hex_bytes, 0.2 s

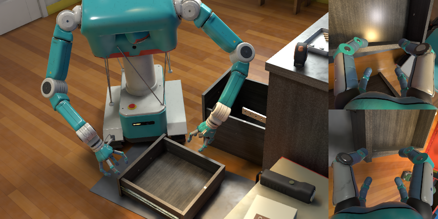R -327 1315 1330, 51 84 -20, 18 -33 -93, 80, tips 0 -47 123, 47 0 123, 0 47 123, -46 0 123. L 41 1331 1486, -51 86 7, -85 -48 -22, 80, tips 0 47 123, 47 0 123, 0 -47 123, -47 0 123. Camera 1508, -5 60 80, 100 9 0

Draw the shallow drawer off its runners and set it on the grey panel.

88386C70D8008008005D38008008008008008008008008008008008007D88596D18008008005E2800800800800800800800800800800800800
